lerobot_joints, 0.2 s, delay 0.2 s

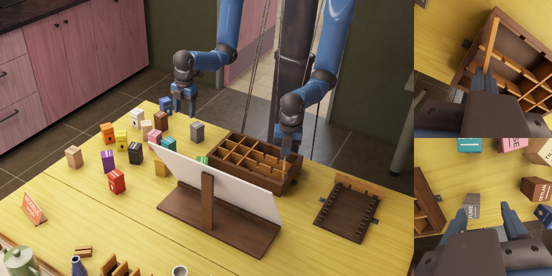R joints 1 2 112 0 -114 -1, 435 -220 149, 1 0 -100, 0 -100 0, 62. L joints 0 1 106 0 -108 22, 430 216 110, -2 0 -100, 38 -93 0, 5. Torso joints 824. Base. Camera 1581 624 1074, -67 -43 -60, -54 84 0
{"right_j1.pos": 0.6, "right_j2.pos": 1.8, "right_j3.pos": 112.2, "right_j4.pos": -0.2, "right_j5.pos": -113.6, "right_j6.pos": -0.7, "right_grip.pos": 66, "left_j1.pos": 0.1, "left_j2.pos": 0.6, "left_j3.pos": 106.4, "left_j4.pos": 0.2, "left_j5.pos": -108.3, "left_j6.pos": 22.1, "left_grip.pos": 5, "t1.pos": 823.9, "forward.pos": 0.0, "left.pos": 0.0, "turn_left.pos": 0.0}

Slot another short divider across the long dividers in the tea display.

{"right_j1.pos": 0.6, "right_j2.pos": 1.8, "right_j3.pos": 112.2, "right_j4.pos": -0.2, "right_j5.pos": -113.6, "right_j6.pos": -0.7, "right_grip.pos": 66, "left_j1.pos": -10.7, "left_j2.pos": 1.7, "left_j3.pos": 105.1, "left_j4.pos": 0.4, "left_j5.pos": -108.5, "left_j6.pos": 16.7, "left_grip.pos": 0, "t1.pos": 823.9, "forward.pos": 0.0, "left.pos": -0.1, "turn_left.pos": 0.0}
